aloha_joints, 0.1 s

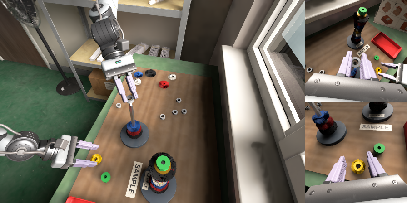R joints 3 38 -91 76 40 -7 -136, 250 -159 59, 66 38 -65, 50 -86 0, 53. L joints 3 35 -68 113 16 -38 -158, 338 -1 262, 59 -49 -64, -64 -77 0, 24. Torso joints 725. Base. Camera 516 -263 615, -23 60 -77, 92 38 2
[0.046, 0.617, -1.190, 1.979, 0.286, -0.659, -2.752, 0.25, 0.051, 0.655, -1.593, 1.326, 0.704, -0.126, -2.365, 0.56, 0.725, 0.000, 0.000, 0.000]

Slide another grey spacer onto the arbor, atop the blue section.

[0.048, 0.604, -1.194, 1.943, 0.285, -0.634, -2.748, 0.16, 0.051, 0.655, -1.593, 1.326, 0.704, -0.126, -2.365, 0.56, 0.725, 0.000, 0.000, 0.000]
